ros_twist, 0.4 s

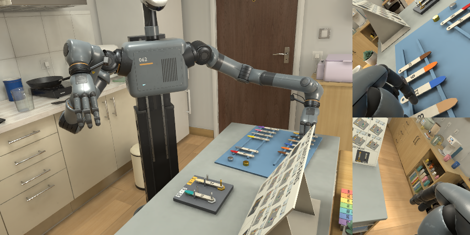R 480 -301 325, 0 1 -100, 100 0 0, 96, tips 17 -13 122, 29 106 123, 6 107 125, -18 107 121. L 403 583 46, 0 0 -100, -72 69 0, 14, tips 17 -25 124, 25 -68 124, 6 -44 75, -13 -40 66. Base. Camera 1334 -260 596, -91 24 -34, 28 96 -7

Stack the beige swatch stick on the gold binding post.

right_twist: {linear: {x: 0.000, y: 0.000, z: 0.000}, angular: {x: 0.00, y: 0.00, z: 0.00}}
right_gripper: {position: 0.096}
right_thumb: {thumb_x: 0.000, thumb_y: 0.000, thumb_z: 0.000}
right_index: {index_x: 0.000, index_y: 0.000, index_z: 0.000}
right_middle: {middle_x: 0.000, middle_y: 0.000, middle_z: 0.000}
right_ring: {ring_x: 0.000, ring_y: 0.000, ring_z: 0.000}
left_twist: {linear: {x: -0.006, y: -0.004, z: -0.052}, angular: {x: 0.00, y: 0.00, z: 0.00}}
left_gripper: {position: 0.015}
left_thumb: {thumb_x: 0.000, thumb_y: 0.000, thumb_z: 0.000}
left_index: {index_x: 0.000, index_y: 0.000, index_z: 0.000}
left_middle: {middle_x: 0.000, middle_y: 0.000, middle_z: 0.000}
left_ring: {ring_x: 0.000, ring_y: 0.000, ring_z: 0.000}
cmd_vel: {linear: {x: 0.000, y: 0.000}, angular: {z: 0.000}}
